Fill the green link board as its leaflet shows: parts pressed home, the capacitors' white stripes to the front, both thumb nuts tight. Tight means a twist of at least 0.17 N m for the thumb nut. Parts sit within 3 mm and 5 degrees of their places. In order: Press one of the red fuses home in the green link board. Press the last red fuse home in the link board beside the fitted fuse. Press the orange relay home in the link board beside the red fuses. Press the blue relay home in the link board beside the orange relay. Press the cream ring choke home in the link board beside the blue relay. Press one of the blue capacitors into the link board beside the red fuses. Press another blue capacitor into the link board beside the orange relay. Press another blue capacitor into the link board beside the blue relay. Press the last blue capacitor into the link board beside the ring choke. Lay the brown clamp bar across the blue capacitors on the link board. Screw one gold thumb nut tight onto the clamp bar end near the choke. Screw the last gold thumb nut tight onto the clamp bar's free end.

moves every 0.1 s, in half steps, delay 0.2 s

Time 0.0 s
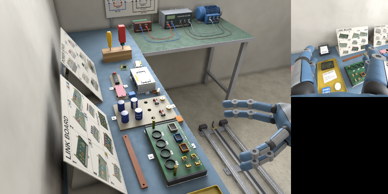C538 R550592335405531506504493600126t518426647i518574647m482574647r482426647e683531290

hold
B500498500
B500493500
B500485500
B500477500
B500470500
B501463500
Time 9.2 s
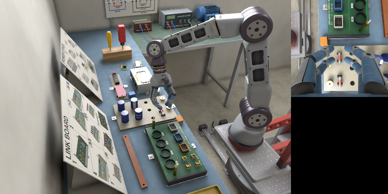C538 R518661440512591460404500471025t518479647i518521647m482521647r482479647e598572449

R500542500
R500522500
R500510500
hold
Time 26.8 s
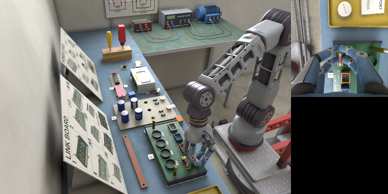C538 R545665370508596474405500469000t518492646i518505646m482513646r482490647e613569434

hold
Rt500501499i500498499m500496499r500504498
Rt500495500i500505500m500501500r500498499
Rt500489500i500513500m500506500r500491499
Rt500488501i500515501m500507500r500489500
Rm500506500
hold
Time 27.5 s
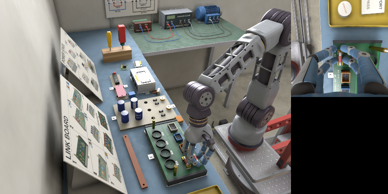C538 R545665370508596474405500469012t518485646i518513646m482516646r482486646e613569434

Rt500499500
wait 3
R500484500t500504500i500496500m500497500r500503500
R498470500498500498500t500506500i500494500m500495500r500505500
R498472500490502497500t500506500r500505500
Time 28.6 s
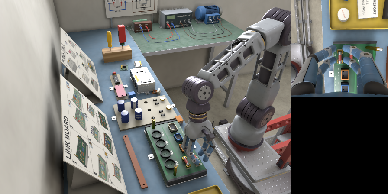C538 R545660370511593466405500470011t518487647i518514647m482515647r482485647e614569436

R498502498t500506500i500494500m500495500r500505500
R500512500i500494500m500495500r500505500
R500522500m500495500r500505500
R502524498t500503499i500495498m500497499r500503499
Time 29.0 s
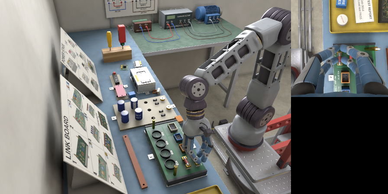C538 R545661369512591459404500471000t518494647i518508648m482509647r482491647e614569436

R502522498t500506497i500492496m500495497r500505497
R502520498m500495498r500505498
hold
hold
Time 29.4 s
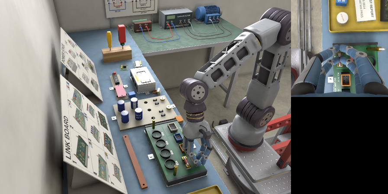C538 R545663369512591459404500471000t518494647i518507648m482507646r482493646e613569435

R500490500t500505498i500493497m500496499r500504499
R500468502500502500500t500496499i500502498m500503500r500497500
R498444518500508502500t500481500i500517500m500517501r500482501
R495436540502516502500t500471500i500527500m500527501r500473501
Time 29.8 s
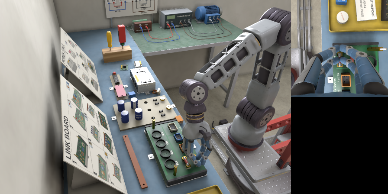C538 R545663369512591460404500471000t518495647i518507647m482507646r482494646e614569436

R488456575505528505500t500476500i500525501m500523501r500476501
R484486603507538507500i500515500m500514500r500486500
R484506623507546509500i500506499
R483516629505548509500
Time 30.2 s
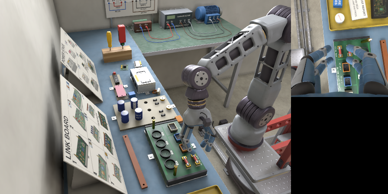C538 R543653380504592461401498485049t518467647i518532647m482531647r482468647e624568442

R481520631503550510500
R481522631501550510500
R483520625499548510500
R485518615499544510500
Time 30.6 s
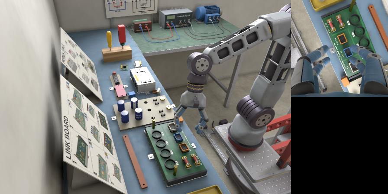C538 R540655403488592463401493514055t518465647i518535647m482535647r482465647e634568445

R486514591499534510500
R489512565499524508500
R495508536499512504500
hold
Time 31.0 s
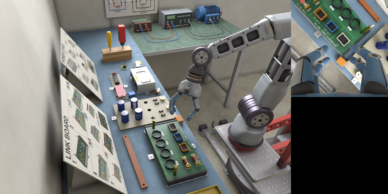C538 R536659425471590467411487543055t518465647i518535646m482535647r482465647e642568443

hold
hold
R498514500
R498530500
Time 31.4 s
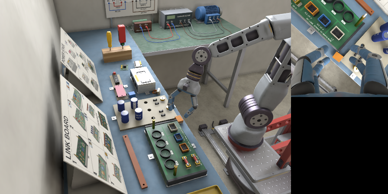C538 R535660430468589469413486548055t518465647i518535646m482535647r482465647e642569442

R500548498502498498500
R502554498
R500552498
R500540500
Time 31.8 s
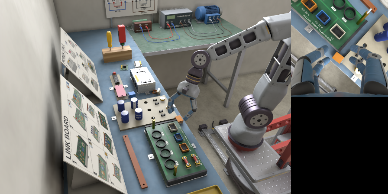C538 R535665430468590469413486547055t518465647i518535646m482535647r482465647e639568442

R500522500
hold
hold
Rt500502500i500498500m500498500r500502500
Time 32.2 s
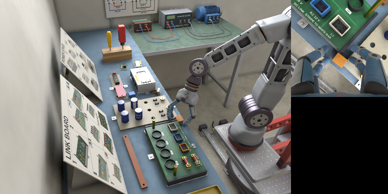C538 R535673430469590469413486547055t518465647i518535646m482535647r482465647e634568443

Rt500505500i500495500m500495500r500505500
Rt500505500m500495500r500505500
Rt500505500i500495500m500494500r500506500
Rt500505500i500495500m500494500r500506500
Rt500505500i500495500
R500502500t500502499i500497499m500496499r500504499
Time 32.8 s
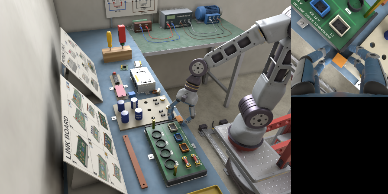C538 R535673430469590469413486547043t518471647i518530647m482530647r482471647e635568443

Rt500504498i500492498m500490497r500510497
R500498500t500508497i500486496m500484495r500516495
R500480500500498500500t500509498i500485496m500483495r500517495
R500460500500496500500t500506499i500486496
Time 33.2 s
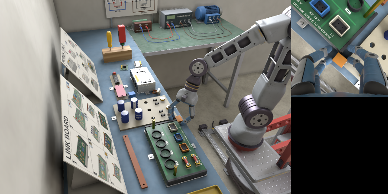C538 R535673430469590470413485547037t518475646i518528646m482528647r482472647e635568443

R494438501504488499500t500494503i500501501m500499501r500502500
R487432504508478497500i500508503m500498501
R477450509513462496500t500493502r500503500
R468480512515448492500r500504499
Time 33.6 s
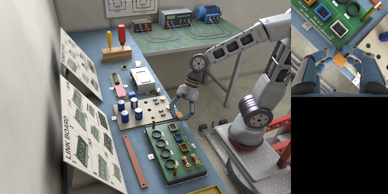C538 R535666430470590469411486544020t518481645i518517644m482527646r482472647e637568443

R462504515515438490500m500495499r500505499
R462510515513432490500
R462512515511430489500m500494499r500506499
R462514513508430489500
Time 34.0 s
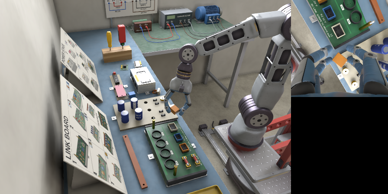C538 R530660432485594471401487511035t518474647i518525647m482528648r482472647e627568443

R462514513504430488500m500494498r500507499
R462514515500432486500m500493498
R462514515498432486500
R462514515494432485500m500493498r500508498
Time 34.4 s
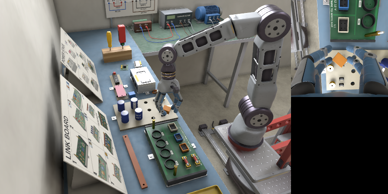C538 R522663435508596475410497457035t518474647i518525647m482528647r482472647e602571445

R462514515488432486500m500492498
R462514515486434484500r500509498
R466514514484440486500
R470514510485450488500m500491498r500510498
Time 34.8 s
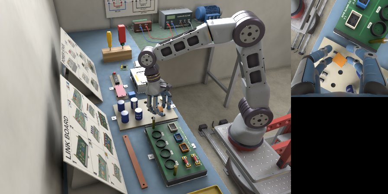C538 R515666439529593479440501420035t518474647i518525647m482527647r482472647e582578446

R481518508489466490500r500510497
R490524503493480495500
R496518501496492497500m500490498r500511497
R500508500
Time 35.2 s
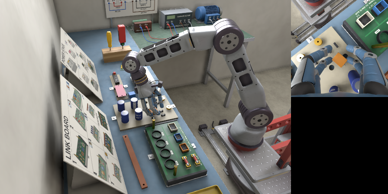C538 R510668441542589482466497406035t518474647i518525647m482527647r482472647e572583447

Rr500511497
Rm500489497r500512497
hold
Rt500496500i500504500m500492498r500508498
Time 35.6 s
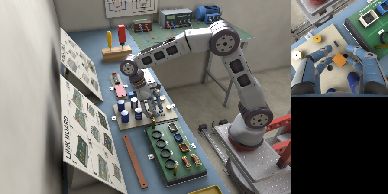C538 R510671441544588482469496405035t518474647i518525647m482527647r482473647e570584447

Rt500493500i500508500m500497498r500504498
Rt500492500i500509500m500500498r500500498
Rm500501499r500499498
Rt500497500m500502499r500498499
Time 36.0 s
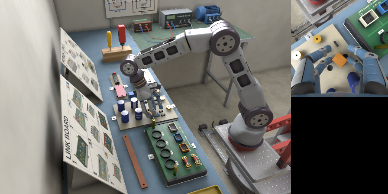C538 R510671441544588482469496405045t518469647i518530647m482528646r482472646e570584447

Rm500503500r500497500
Rm500504501r500496501
Rm500504501r500495501
Rm500503501r500496501
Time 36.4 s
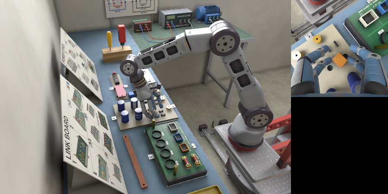C538 R510671441544588482469496405053t518465647i518534647m482531645r482470645e570584447

hold
hold
R500480500t500504500i500497500m500496500r500504500
R500458500502504502500t500505500i500495500m500495500r500505500
R500448502505516507500t500505500i500495500m500495500
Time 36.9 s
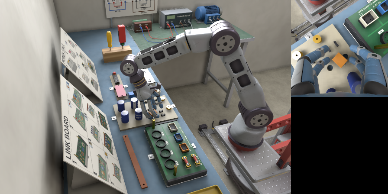C538 R510670441544588482469496405052t518466647i518534647m482534647r482466646e571584447

R500456502509528509500t500501500i500499500m500499500r500501500
R500474502512544514500t500505499i500494499m500493499r500506499
R500492500514556516500t500502500i500499500m500498500r500501500
R502502502514566518500t500502500i500497500m500497500r500503500
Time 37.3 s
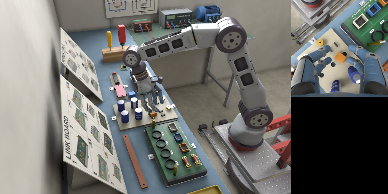C538 R509661441535592480453499412043t518471647i518530646m482529646r482470646e578580447

R502504502510568519500t500499500i500500501m500502500r500500501
R502502502506568519500
R500502502502568516500
R500502502498568516500
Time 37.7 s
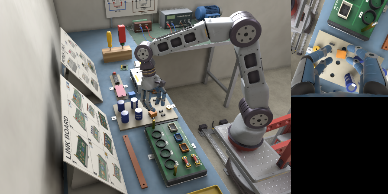C538 R509662441512596476418496443040t518472646i518528647m482528646r482472647e590574447

R502502502494568515500
R502504502490568515500
R502504502486568514500
R502504502482568514500
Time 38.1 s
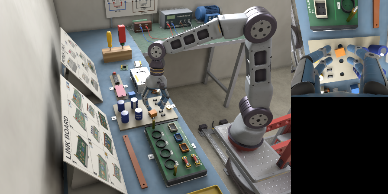C538 R508662442489595471402485487040t518472646i518528647m482528646r482472647e602571447

R502504502478566513500
R500506502474564513500
R500504502470562512500
R500504500466560512500
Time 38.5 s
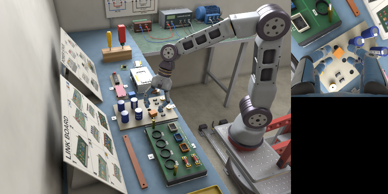C538 R508663442469590468407479530040t518472646i518528647m482528646r482472647e610569446

R502504502464558511500
R502506502462556509500
R502506502460552509500
R500512500465540507500
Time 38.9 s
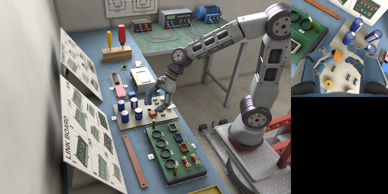C538 R507664442448578465430484569040t518472646i518528647m482528646r482472647e618568446

R500518500473528506500
R498530500485516504500
R500536502
R500528500
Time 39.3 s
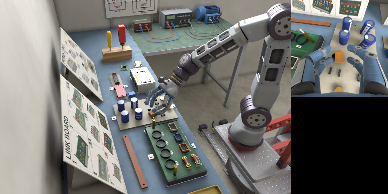C538 R507667442435567464452500587040t518472646i518528647m482528646r482472647e620568446

R500512500
hold
hold
hold
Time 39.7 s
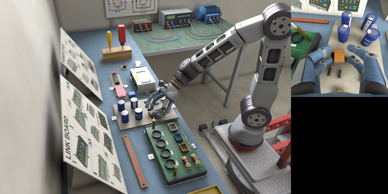C538 R507671442435567464452500588040t518472646i518528647m482528646r482472647e617568446

Rt500503500i500495499m500497500r500504499
Rt500507500i500494499m500494500r500506499
Rt500505500i500494500r500505500
Rt500505500i500495500m500496500r500504500
Rt500504500i500496500m500496500r500504500
Ri500497500m500496500r500504500
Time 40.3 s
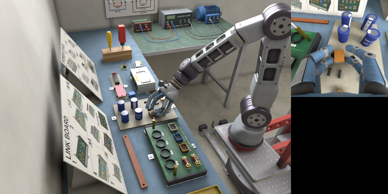C538 R507671442435567464452500588029t518477646i518522647m482523646r482477646e617568446

Rt500505499i500492498m500492498r500508498
Rt500511495i500482493m500482493r500519493
R500488500t500518492i500473487m500472487r500529487
R500468500t500496502i500507503m500498501r500501501
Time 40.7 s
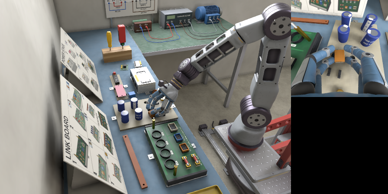C538 R507671442435567464452500588016t518483646i518515646m482520646r482480646e617568446

R501440496500500498500i500515506
R503416492501500494500
R507414479504500484500r500503499
R513434463510500473500m500496499
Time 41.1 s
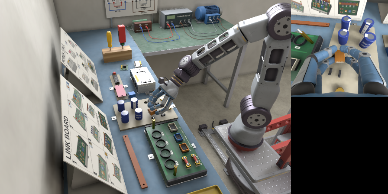C538 R507665442435567464452500588012t518485646i518512645m482521647r482479647e621568445

R517462448513502463500
R522486440516504456500m500495499r500504499
R523504434517506450500
R523512432519506448500m500495498r500505498
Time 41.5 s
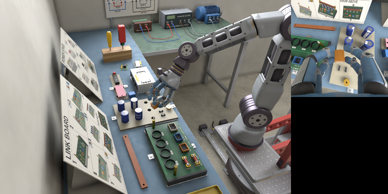C538 R510651435447579468452503588021t518482647i518518646m482521648r482479647e629568443

R523512432519506448500m500495498
R525512433521506448500m500494498r500506498
R525514433521506448500
R523514430521504450500m500494498
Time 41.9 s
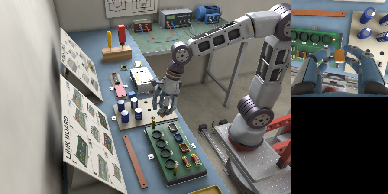C538 R516653421481597483458508591021t518482647i518518646m482520647r482480647e616568442

R523514430521504450500r500507498
R524514428523504451500m500493498
R523516430523506451500
R523516430523506451500r500508498
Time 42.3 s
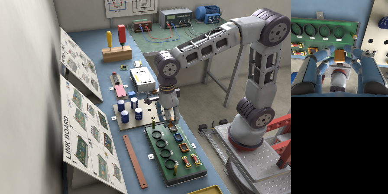C538 R522656407515599498464507593021t518482647i518518646m482520647r482480647e597573433

R525516433523506451500
R523516432522504453500m500492497
R520514442520504458500r500508497
R516510456514502468500r500509497
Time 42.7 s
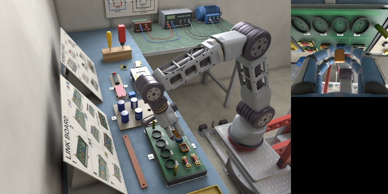C538 R527658395544589511469504595021t518482647i518518646m482520647r482480647e583579424

R512506471509502479500
hold
R501502496503500496500m500491497r500509497
R500500500r500510497
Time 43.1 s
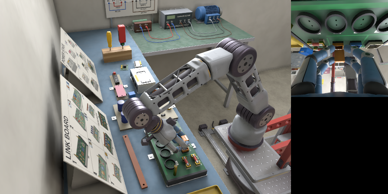C538 R531660385564575519471500596021t518482647i518518646m482520647r482480647e571588414

R500502500500500500500
hold
Rm500490497
Rr500511497
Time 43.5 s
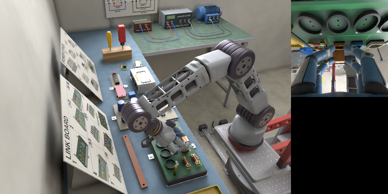C538 R531660385564574519471500596021t518482647i518518646m482520647r482480647e571589414

R500502500497502504500
R500504500496504512500
R500510502496504512500m500489497
R500516502497504508500
R500516500r500512496
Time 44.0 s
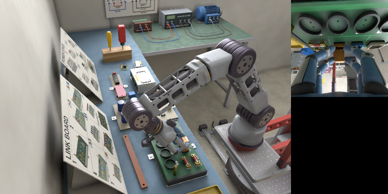C538 R531661385562576518473500596021t518482647i518518646m482520647r482480647e572588415

hold
Rm500488497
hold
hold
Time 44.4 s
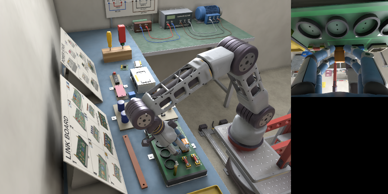C538 R531663385560579516474500597021t518482647i518518646m482520647r482480647e573587416

hold
Rr500513496
R500502500t500496500i500504500m500491497r500509496
Rt500493500i500507500m500495497r500505496
R500504500m500496497r500504497
Rm500497497r500503497
